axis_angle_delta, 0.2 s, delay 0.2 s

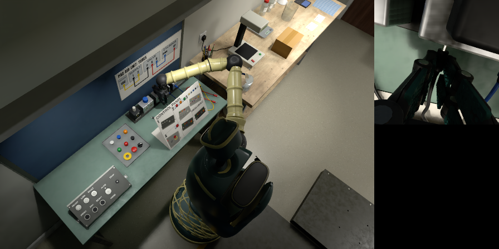R 676 -271 62, -3 1 -100, -6 -100 -1, 12. Base. Camera -24 521 1603, 25 -42 -87, -78 -62 8

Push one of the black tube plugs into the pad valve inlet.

position: 1.3 -0.1 0.1; rotation: 0.24 -0.97 -0.01 0.4; gripper: 0.0
base: 0.0 0.0 0.0
